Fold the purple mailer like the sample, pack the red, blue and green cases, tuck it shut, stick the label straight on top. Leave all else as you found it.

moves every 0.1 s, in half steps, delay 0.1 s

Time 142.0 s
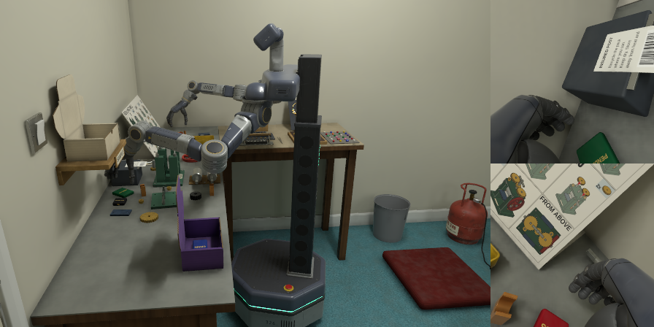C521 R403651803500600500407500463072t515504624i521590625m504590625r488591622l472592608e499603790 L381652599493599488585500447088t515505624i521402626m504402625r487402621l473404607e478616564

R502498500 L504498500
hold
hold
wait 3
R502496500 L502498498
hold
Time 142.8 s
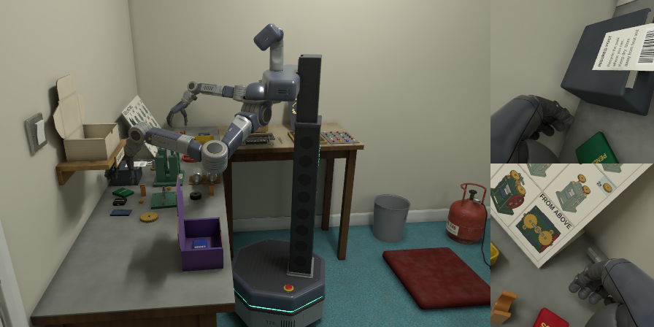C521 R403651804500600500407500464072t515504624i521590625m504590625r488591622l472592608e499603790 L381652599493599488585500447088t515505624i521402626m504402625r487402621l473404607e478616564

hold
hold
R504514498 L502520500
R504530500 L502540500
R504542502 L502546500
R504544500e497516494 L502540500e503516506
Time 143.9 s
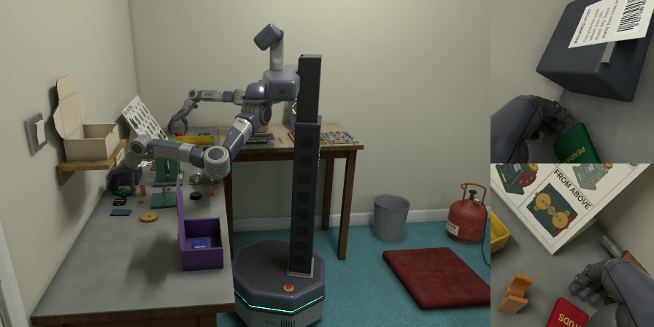C521 R404664803500600500407500464072t515504624i521590625m504590625r488591622l472592608e499608789 L381664599493599488585500447088t515505624i521402626m504402625r487402621l473404607e479622566

hold
hold
hold
Rt500508500i500492500m500492500r500492500l500490501 Lt500492500i500508500m500509500r500509500l500508503
Rt500512500i500488500m500488500r500488500l500486501 Lt500488500i500511500m500512500r500512500l500510503
Rt500512500i500488500m500488500r500488500l500487500 Lt500489500i500511500m500512500r500512500l500506502
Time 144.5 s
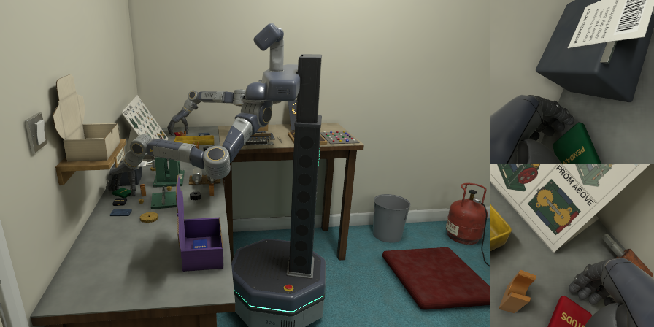C521 R404665804500600500407500464063t515508624i521586625m504586625r488586622l473585609e499609789 L381664599493599488585500447078t515500625i521407626m504407625r488407622l473409609e479622566

Rt500511500i500490500m500489500r500490500l500496500 Lt500491500i500504500m500505500r500505500l500502500
Rt501503500i500498500m500499500r500495500l500498500 Lt500501500i500499500m501500500r500505500l499499499
Rt501510498i500496499m500499499r500499500 Lt500493500i500503500m500501500r500503500l499499499
Rt501519497i500493499m500498499r500498500 Lt500485500i500508500m500504500r500502500l499498498
Rt500519497i500491499m500496499 Lt500478499i500510500m500506500r500502500
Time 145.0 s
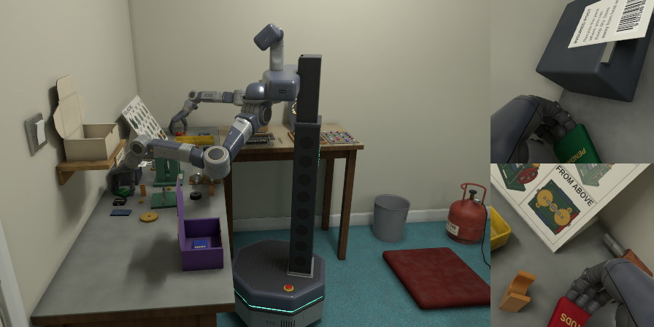C521 R404664804500600500407500464046t516516624i521577625m504578625r488577622l473577609e499609789 L381664599493599488585500447067t515495625i521413626m504413625r487415622l473418611e479622566

Rt500520496i500488498m500493498r500497499l500497500 Lm500506499
Ri500487498m500492499r500496499l500496500 Lt500479498i499511500m500507499r500503500l500500499
R502498500
Rr500497500
hold
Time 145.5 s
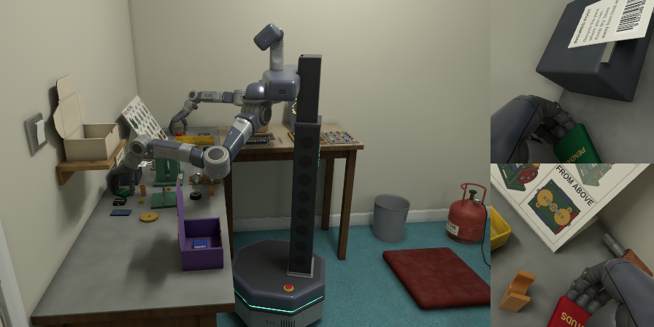C521 R404665804500600500407500464045t516517624i521577625m504577625r488577622l473573609e499609789 L381664599493599488585500447065t516493625i521413626m504413625r487415622l473417609e479622566

hold
hold
hold
R502486500 L502486500
R504464500 L502464500
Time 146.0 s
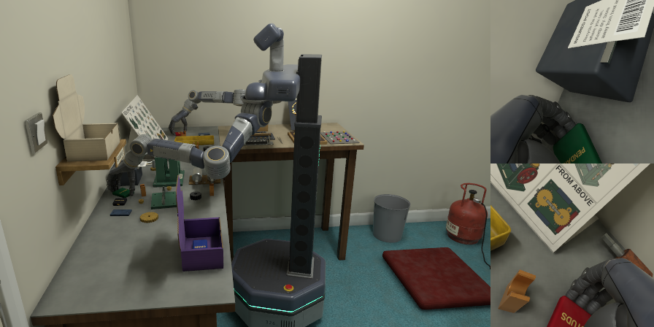C521 R403664804500600500407500464045t516517624i521577625m504577625r488577622l473573609e499608789 L381663599493599488585500447065t516493625i521413626m504413625r487415622l473417609e479621565

R506440497 L504440500
R508422495t499520496 L508420503
R513412489e514458515 L515408506e494454485
R522404482e522454520 L521402508t499480498i500512499r501503500e494448485
R529402475e528456519 L527400511e497450486
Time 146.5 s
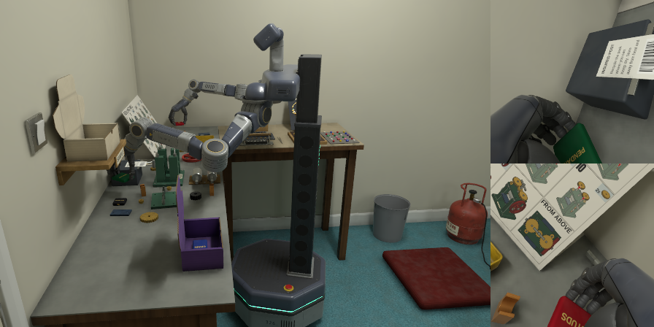C521 R405646802500600500407500464045t515517624i521577625m504577626r488577622l473573609e502601792 L383645600493599488585500447065t516493625i521413626m504413625r487415622l473417609e478614563

R533404470e530458517 L534400516502502500500e499454488
R540412463498496502500e536464518 L543406524504508502500e507464487
R551420454496494504500 L556418530508516501500e515476486
R563432447495492507500 L566430537510520501500
R570444442495488507500 L575440544512524503500
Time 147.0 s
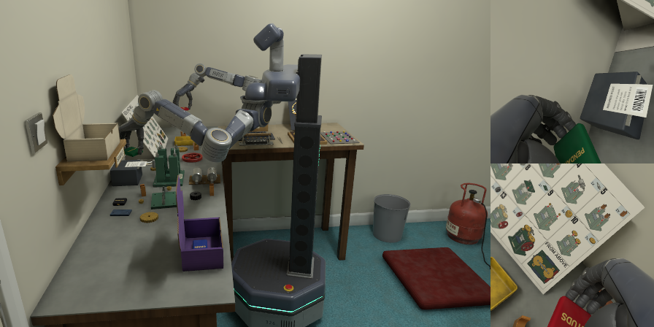C521 R418620790496600498408496460045t515517624i521577625m504577626r488577622l473573609e517591799 L397619607490599494579504439065t515493624i521414625m504413625r488416622l473417609e481603558

R572454440495488509500 L578446548514526502500
R572456438493488509500e560502512 L578448548514526502500
R572456438493486509500e555500508 L577448546514528502500
R574454436495486509500e551502505 L577448546514528502500
R574454436493488509500e551504503 L578450548514526502500
